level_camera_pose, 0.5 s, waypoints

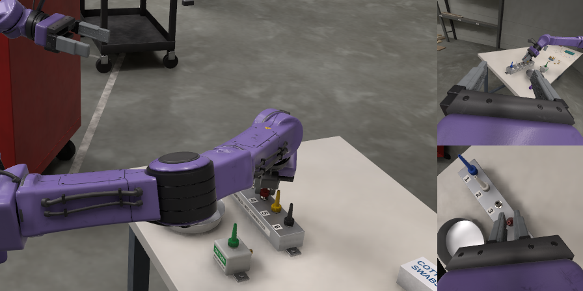R 156 756 1268, 3 85 53, 100 0 -5, 19. L -230 577 1538, 95 10 -29, -29 0 -96, 94. Camera 819, 4 47 88, 100 -8 0
R539689567503585553600500495019 L442644634595510471471500404094

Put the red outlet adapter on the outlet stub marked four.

R540689567539585536569499428000 L443644635595510471471500404094
